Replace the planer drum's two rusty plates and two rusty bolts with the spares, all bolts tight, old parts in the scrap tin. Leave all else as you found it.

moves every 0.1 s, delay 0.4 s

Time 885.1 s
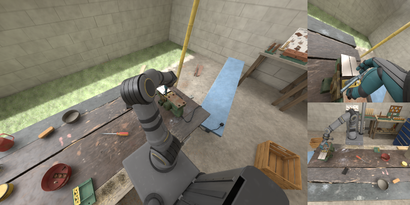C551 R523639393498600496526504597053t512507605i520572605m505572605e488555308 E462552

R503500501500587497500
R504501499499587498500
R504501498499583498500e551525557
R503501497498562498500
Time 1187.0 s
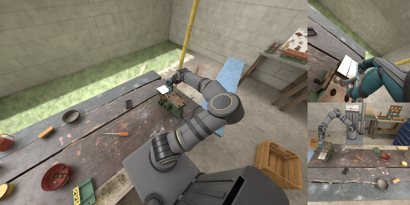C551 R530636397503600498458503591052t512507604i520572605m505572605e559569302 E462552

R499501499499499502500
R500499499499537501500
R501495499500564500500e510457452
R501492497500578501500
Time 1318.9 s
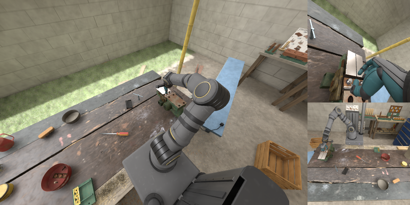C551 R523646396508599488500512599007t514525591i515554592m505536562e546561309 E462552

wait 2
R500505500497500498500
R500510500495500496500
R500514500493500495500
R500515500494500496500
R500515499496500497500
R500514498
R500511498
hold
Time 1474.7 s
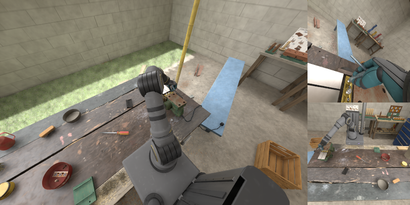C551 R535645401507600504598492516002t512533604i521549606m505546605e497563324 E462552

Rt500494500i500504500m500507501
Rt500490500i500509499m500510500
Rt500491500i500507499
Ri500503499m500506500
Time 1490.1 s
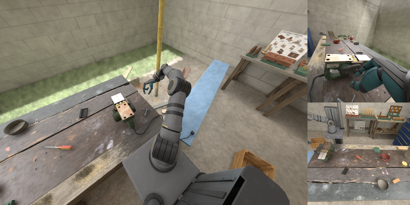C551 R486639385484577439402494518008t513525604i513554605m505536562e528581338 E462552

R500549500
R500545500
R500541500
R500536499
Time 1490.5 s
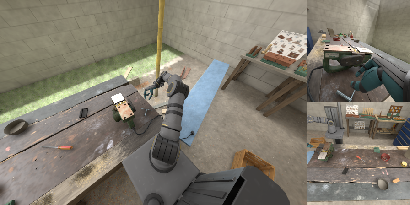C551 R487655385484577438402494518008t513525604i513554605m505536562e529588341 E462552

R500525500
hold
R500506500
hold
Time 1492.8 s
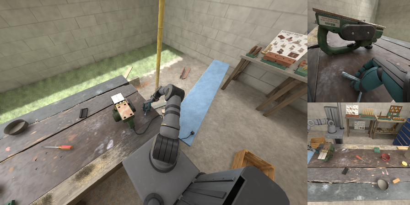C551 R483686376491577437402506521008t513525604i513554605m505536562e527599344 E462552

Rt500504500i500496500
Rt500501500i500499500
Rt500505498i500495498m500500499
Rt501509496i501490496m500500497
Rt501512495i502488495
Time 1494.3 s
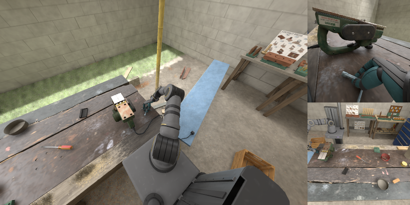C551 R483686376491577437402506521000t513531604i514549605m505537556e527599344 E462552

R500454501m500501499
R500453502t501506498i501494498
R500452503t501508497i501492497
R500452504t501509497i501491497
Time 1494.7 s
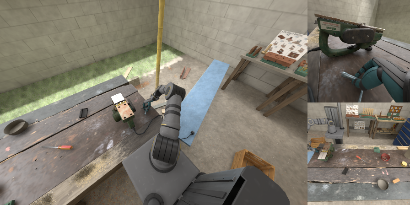C551 R483681375491577437402506521000t513531604i514549605m506537554e527595343 E462552

R501452505t501510497i501490497
R501453505t501511496i501489496m500500499
R501453505
R500454505t502511496
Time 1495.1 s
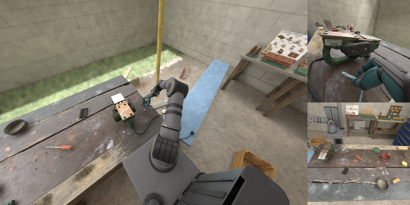C551 R483667376491577437402506521000t513531604i514549605m506538553e528586340 E462552

R500457504i502489496
R500463504
R500474503
hold
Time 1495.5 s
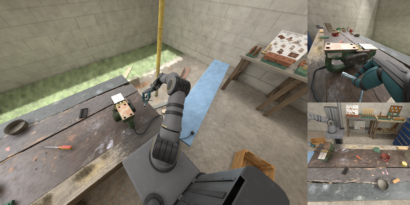C551 R484653378491577437402506521000t512531604i513549605m506538553e527579337 E462552

hold
R500498500
hold
hold
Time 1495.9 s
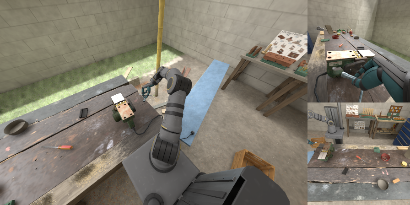C551 R484641379491577437402506521000t513531604i513549605m506538553e527575334 E462552

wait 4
B500502500
B500509500
B500520500
B499532500
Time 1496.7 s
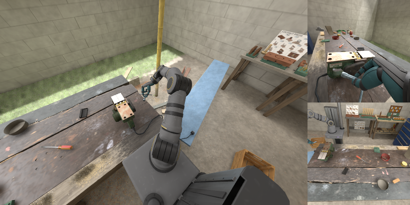C551 R484640379491577437402506521000t513531604i514549605m506538553e526574334 E462552

B499542500
B499551500
B499558500
B499564500
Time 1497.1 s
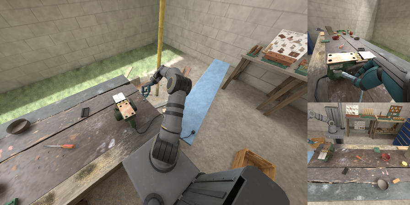C552 R483640379491577437402506521000t513531604i514549605m506538553e527574335 E462552

B499568500
B499571500
B499572500
B499570500
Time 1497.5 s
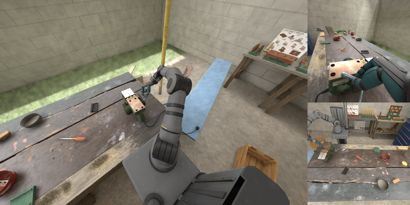C551 R484640379491577437402506521000t513531604i514549605m506538553e529574336 E462552

B499567500
B499562500
B499555500
B499547500
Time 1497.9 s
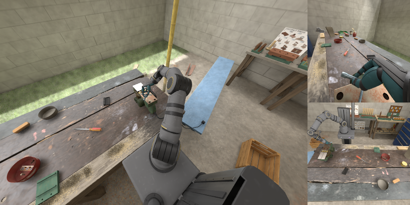C551 R484640379491577437402506521000t513531604i514549605m506538553e529574337 E462552

B499538500
B499527500
B500516500
B502506500
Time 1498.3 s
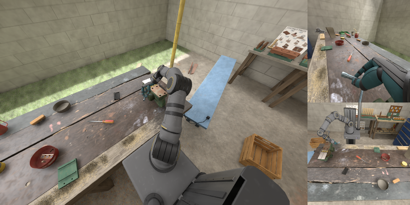C551 R484640379491577437402506521000t513531604i514549605m506538553e529574336 E462552

B512501500
B527499500
B542499501
B553500501
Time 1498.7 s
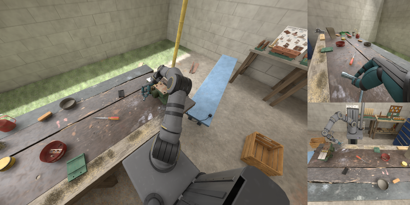C551 R484640379491577437402506521000t513531604i514549605m506538553e527574335 E462552

B559500501
B558500500
B552500501
B542500501
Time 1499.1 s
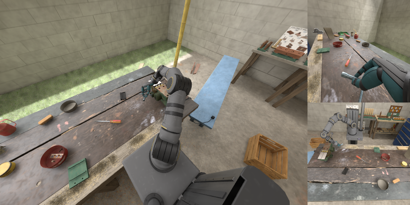C551 R483640379491577437402506521000t513531604i514549605m506538553e528574332 E462552

B528500500
B513500500
hold
hold
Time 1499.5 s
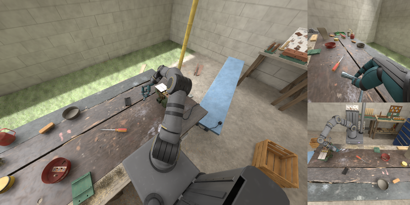C551 R484640379491577437402506521000t513531604i514549605m506538553e528574332 E462552

hold
hold
R498501502505499500500
R497502503510498499500
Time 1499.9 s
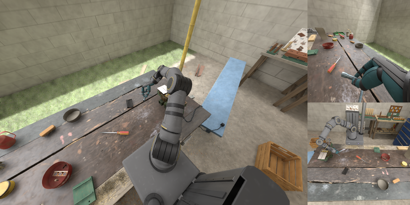C551 R484640379491577437402506521000t513531604i514549605m506538553e526574334 E462552

R496504505516496499500
R495506506520495498500
R494507507523494498500
R493507507525494498500
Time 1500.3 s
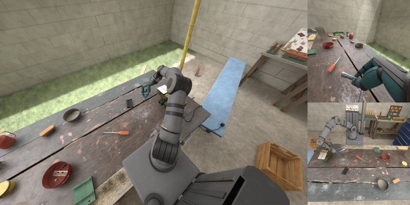C551 R484640379491578438402506521000t513531604i514549605m506538553e526574334 E462552

R493507507525494498500
R494508507525494498500
R494508507525494499500
R494508507525494499500
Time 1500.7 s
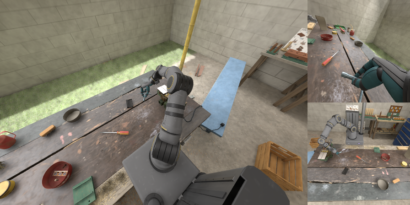C551 R482642381495589455401503517000t513531604i514549605m506538553e526570331 E462552

R494508507525494498500
R494508507525494498500
R494509507526494498500
R494509508526494499500
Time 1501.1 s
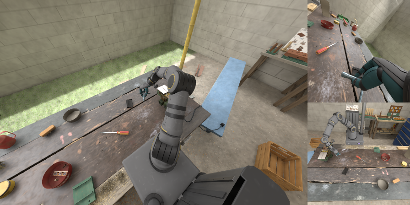C551 R480645384498598479401501511000t513531604i514549605m506538553e526566327 E462552

R493511509525494499500
R492513510525494500500
R491515512525494501500
R491516513525494502500
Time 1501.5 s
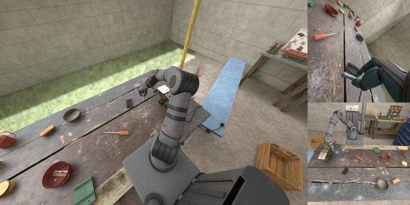C551 R479648387500600506400500505000t513531604i514549605m506538553e527562323 E462552

R491517513525494503500
R491517513525494503500
R491517514525494503500
R491517516525494503500
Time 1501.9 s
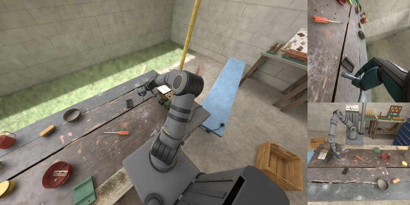C551 R476652391499595531400499498000t513531604i514549605m506538553e530562322 E462552

R488521520525494503500
R485526526525494504500
R482533532524494504500
R480538534522494505500
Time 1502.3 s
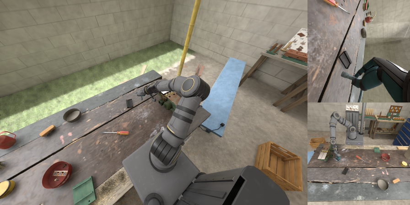C551 R473657396493584554400497491000t513531604i514549605m506538553e540570325 E462552

R484539527516495503500
R489537517
R494527508
hold
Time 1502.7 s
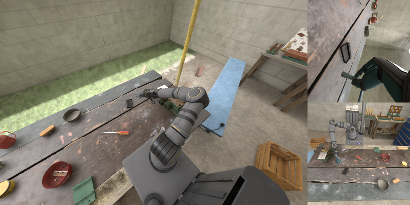C551 R468665405486567573401496484000t513531604i514549605m506538553e551590330 E462552

hold
hold
hold
hold
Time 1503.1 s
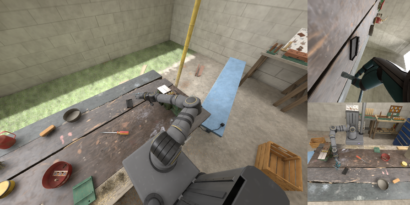C551 R465674410482558579402496480000t513531604i514549605m506538553e551610334 E462552

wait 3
R500502499499500500500
R500504499498500500500
R500506499
R500507499
R500505500499500499500
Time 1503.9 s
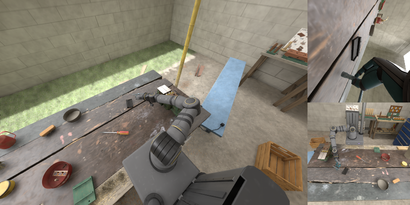C551 R465676411482558579402496480000t513531604i514549605m506538553e551612334 E462552

R500503500
hold
hold
Rt501508498i501491497
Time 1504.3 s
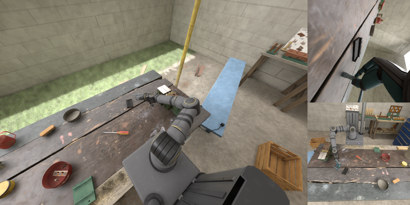C551 R465677410481560578402496480000t513531604i514549605m506538553e551612334 E462552

Rt500503499i500497499
Rt500499500i500501500
Rt500499500
Rt500498500i500502500
Rt501498500i500502500
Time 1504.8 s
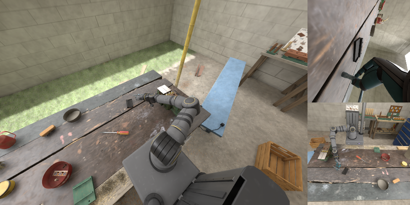C551 R465678410482560578402497480000t513531604i513549605m506538553e550612335 E462552

Rt501493500i500506500m500500501
Rt501492500i500507500m500500502
Rt500493500m500499506
Rm500500506
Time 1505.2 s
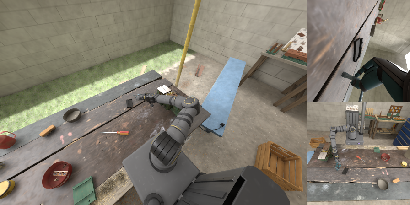C551 R465678410482560578402497480003t512529604i513551605m506538553e550612335 E462552

Rm500500505
Rt500499500m500500505
hold
hold
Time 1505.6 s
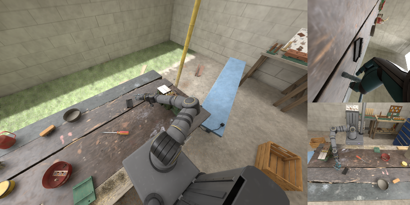C551 R465678410482560578402497480013t513521604i513558605m506537556e550612335 E462552

R501495492
R503489485
R504485480
R504484480
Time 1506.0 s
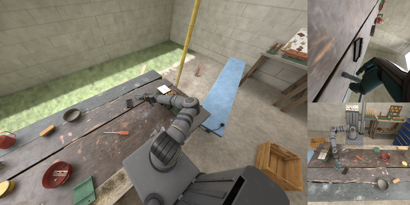C551 R465678410482560578402497480014t513520604i513558605m506537562e550612335 E462552

R503489486
hold
hold
R500499499
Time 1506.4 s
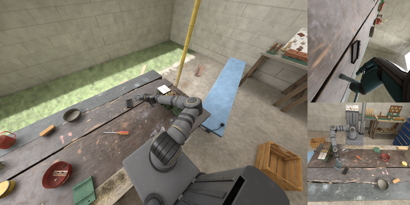C551 R466675406482560578402497480014t513520604i513558605m506537562e553610333 E462552

hold
hold
hold
Rt500496501i500505501m499500504
Rt500487502i500515502m499502517
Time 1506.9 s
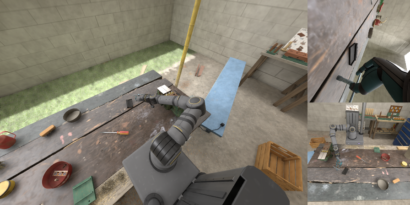C551 R466673403482560578402497480014t513520604i513558605m506537562e555607331 E462552

Rt500477501i503521501m498519536
Rt500474498i505524498m498546538
Rt500480497i505518497m501546526
Ri505511497m502536509
Ri503504499m502518501
hold
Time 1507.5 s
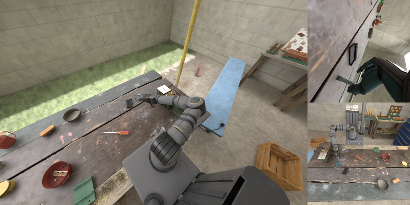C551 R466673403482560578402497480032t513510606i514572607m505538579e555607331 E462552

Rm500504500
hold
R500498500t500507502i500497501m500498500
R499488500t500513502i500491501m500492500
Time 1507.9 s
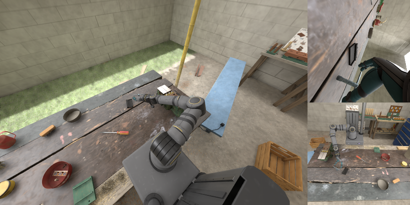C551 R466673403482560578402497480080t513491603i520588605m505586606e555607331 E462552

R499476501t500516501i500488501m500488500
R499468502500501500500i500489500m500489500
R499466503498503500500t500508499i500490499m500489499
R498474505493512500500t500510500i500490500m500488500
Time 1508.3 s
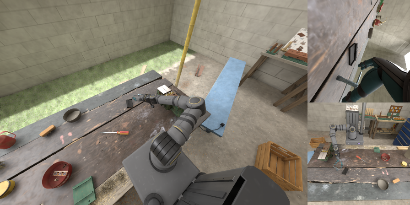C551 R466673403482560578402497480080t513492604i520587605m505589606e555607331 E462552

R496485508488521500500t500514500i500489500m500488500
R494496511482530500500t500513500i500488500m500488500
R494503513479536501500t500509500i500489500m500488500
R495503513478540506500t500502499i500498499m500497499
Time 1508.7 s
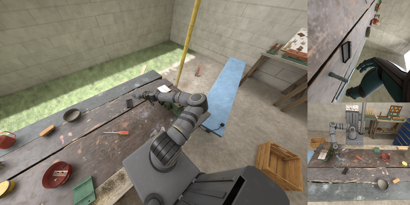C551 R466664404483561578402496482054t513507604i520573605m505575605e554600331 E462552

R496502511480541511500i500498500m500499500
R498501509481541515500t500499500i500499500m500499500
R499501508481541517500t500504500i500496500m500496500
R499502508481541518500t500500501i500498500m500498500e483501507
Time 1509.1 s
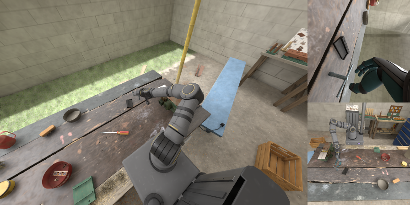C551 R465663407505574567401496512027t513520605i520559605m505560605e544587334 E462552

R499502508481541518500t500501500i500499500m500499500e486506508
R499502508481541518500t500506499i500496499m500497499
R499503507482541518500t500502500i500499500m500499500
R500503507482540518500t500506498i500497499m500497499
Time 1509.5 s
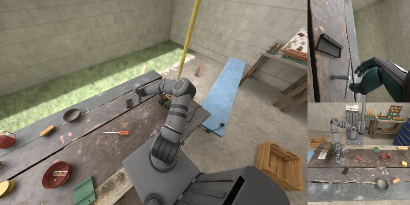C551 R465664409517588545416489554024t513521604i520558605m505558605e534581336 E462552

R501503506484537517500t500498501i500501501m500500501e493513508
R501502505486531514500
R500501504489524511500t500496501
R500501503493515507500
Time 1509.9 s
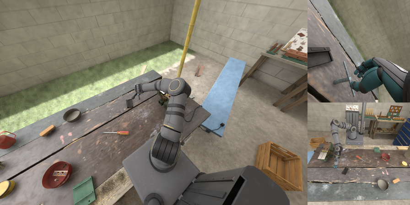C551 R465665410513597519449490585019t513524604i520555605m505556605e529583338 E462552

hold
hold
R500500500
hold
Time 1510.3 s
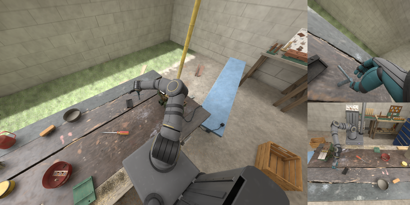C551 R465666411502600502480498598021t513522605i520556606m505556606e528587340 E462552

hold
hold
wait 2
R499510500500499500500
R499521499500498500500
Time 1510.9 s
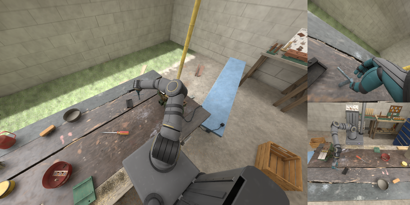C551 R465666412500600500485500599022t513522605i520556606m505556606e527587341 E462552

R499531499
R500536499
R500535500500499500500
R500531500
R500522500
Re500509502
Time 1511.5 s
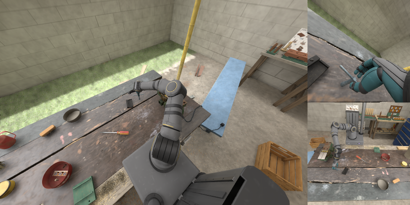C551 R465671411500600500483500599022t513522605i520556606m505556606e527590342 E462552

hold
Rt500504500i500496500m500497500
Rt500506500i500493500m500494500
hold
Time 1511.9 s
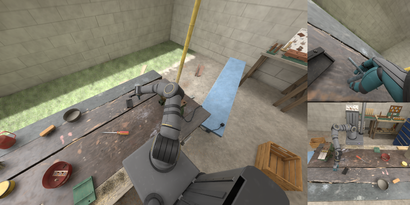C551 R465681411500600500482500598022t513522605i520556606m505556606e525595343 E462552

Rt500505500i500493500m500494500
Rt500505500i500493500m500494500
Rt500505500i500493500m500494500
Rt500505500i500495499m500494499
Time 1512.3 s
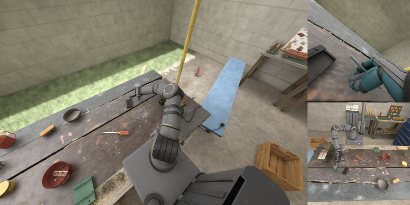C551 R465682411500600500482500598017t513524605i520553606m505554606e525596344 E462552

Rt500502499m500498499
Rt500507498i498494498m500497498
Rt501510496
Rt502511496i499498498m500497498
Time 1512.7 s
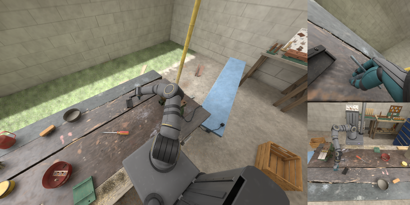C551 R465682411500600500482500598005t513529605i521547607m505547606e525596344 E462552

hold
hold
hold
R500488500
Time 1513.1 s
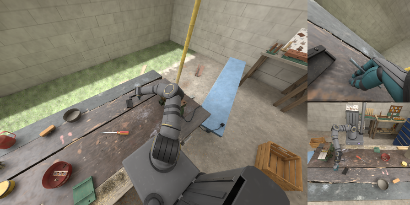C551 R465682411500600500482500598003t512528605i520543606m505546605e525596344 E462552

R500476500t503511497
R500464500i499498499
R500458500t503512497e506478492
R500459500t503513496i499497498m500496498e506480492
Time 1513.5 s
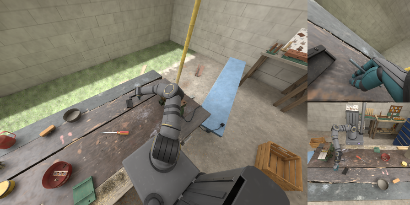C551 R465682411500600500482500598003t512529604i520543606m505546605e525596344 E462552

R500464500e505484493
R500476500i499496498
R500486500m499496498
Rt504513496i499497498
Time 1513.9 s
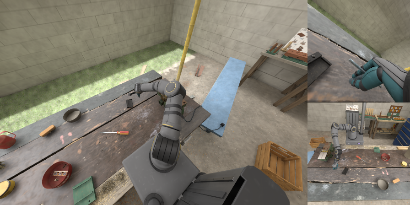C551 R465672411500600500482500598003t512529605i520543606m505546605e526591342 E462552

hold
R500499500
hold
R500498500
